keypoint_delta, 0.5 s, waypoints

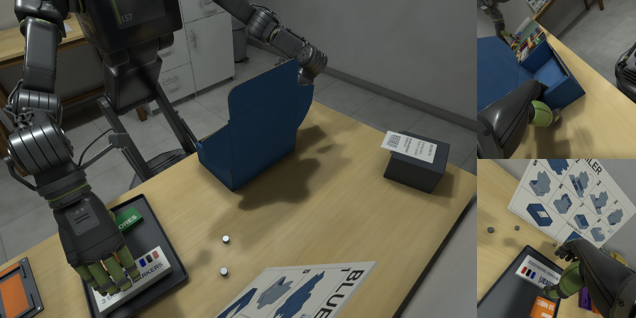R -226 450 226, 0 100 1, 60 1 -80, 72, tips 15 3 124, 21 90 125, 4 90 125, -13 91 122, -27 91 109. L 89 527 654, -1 100 -5, 77 4 63, 3, tips 16 -46 121, 21 -64 125, 4 -64 124, -13 -65 121, -28 -79 109. Base. Camera 1327, -3 70 72, 100 5 0

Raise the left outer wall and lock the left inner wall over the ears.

R499538502497501503503501495t500500500i500500500m500500500r500500500l500501500 L501501500496499497503499502t504472483i498521491m501508497r500503499l500499500 B500500500
